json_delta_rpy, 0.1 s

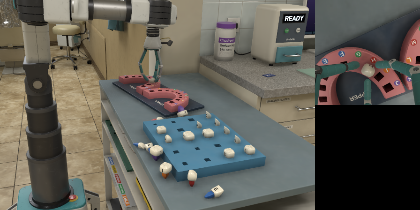R 514 112 63, 0 0 -100, -64 -77 0, 38, tips 0 -25 199, 22 13 199, -22 13 200. Base. Camera 66 -1328 527, 29 88 -37, 95 -31 2

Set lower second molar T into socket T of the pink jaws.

{"arm": {"position": {"x": -1.5, "y": -22.6, "z": 3.1}, "rotation": {"roll": 0.0, "pitch": 0.0, "yaw": -1.0}, "grip": 0.21}}
